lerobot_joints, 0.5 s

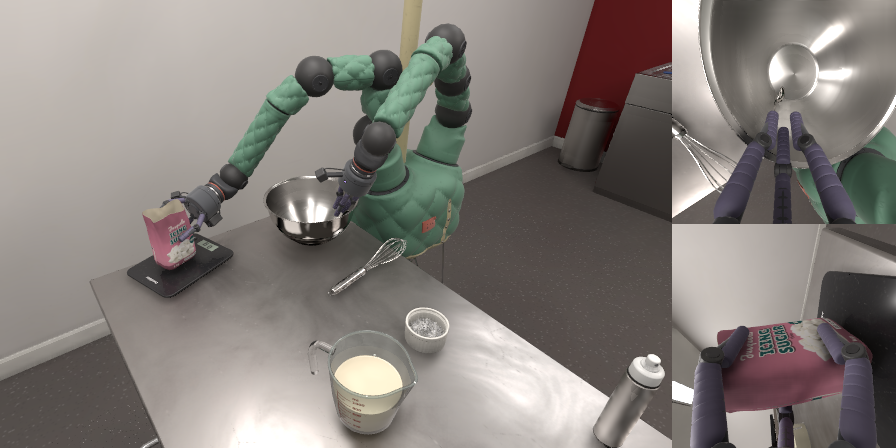R joints 109 -22 82 66 -48 -56 -89, -20 -799 109, 33 -92 -22, -53 1 -85, 85. L joints -68 61 -3 83 21 60 153, 150 -399 116, -41 -13 -91, -91 -4 41, 17. Torso joints 209. Camera 923 -1013 704, -66 52 -54, 61 79 1
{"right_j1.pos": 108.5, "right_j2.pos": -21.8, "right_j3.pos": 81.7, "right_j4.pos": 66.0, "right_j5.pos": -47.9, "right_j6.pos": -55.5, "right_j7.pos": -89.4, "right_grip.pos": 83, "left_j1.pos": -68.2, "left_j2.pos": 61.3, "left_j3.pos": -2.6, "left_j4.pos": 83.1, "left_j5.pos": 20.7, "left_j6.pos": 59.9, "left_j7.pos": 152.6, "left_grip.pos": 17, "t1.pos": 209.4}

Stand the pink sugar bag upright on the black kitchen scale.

{"right_j1.pos": 108.6, "right_j2.pos": -22.0, "right_j3.pos": 81.7, "right_j4.pos": 66.2, "right_j5.pos": -47.9, "right_j6.pos": -55.7, "right_j7.pos": -89.2, "right_grip.pos": 79, "left_j1.pos": -67.3, "left_j2.pos": 59.9, "left_j3.pos": -3.9, "left_j4.pos": 81.7, "left_j5.pos": 19.5, "left_j6.pos": 64.0, "left_j7.pos": 153.6, "left_grip.pos": 20, "t1.pos": 209.5}
